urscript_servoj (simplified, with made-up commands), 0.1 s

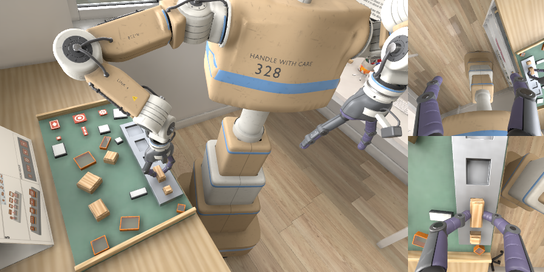R joints 76 66 -117 130 -61 -29 33, 203 -360 52, 0 0 -100, -43 90 0, 18, tips 0 -16 145, 0 18 146. L joints 135 -5 -107 86 -73 46 -89, 345 36 386, 0 0 -100, 0 -100 0, 126, tips 0 75 146, 0 -74 147. Torso joints 621. Base. Camera 670 -359 767, -66 17 -74, 10 98 15
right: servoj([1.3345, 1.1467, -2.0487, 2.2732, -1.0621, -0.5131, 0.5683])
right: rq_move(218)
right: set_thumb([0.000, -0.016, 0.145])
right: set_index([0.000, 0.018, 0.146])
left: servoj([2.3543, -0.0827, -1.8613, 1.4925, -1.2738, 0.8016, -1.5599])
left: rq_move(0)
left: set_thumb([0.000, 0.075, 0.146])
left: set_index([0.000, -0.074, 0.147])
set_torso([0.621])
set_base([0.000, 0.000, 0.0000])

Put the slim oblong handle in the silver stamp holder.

right: servoj([1.3155, 1.1420, -2.0509, 2.2562, -1.0398, -0.5234, 0.5490])
right: rq_move(248)
right: set_thumb([0.000, 0.008, 0.133])
right: set_index([0.000, -0.016, 0.127])
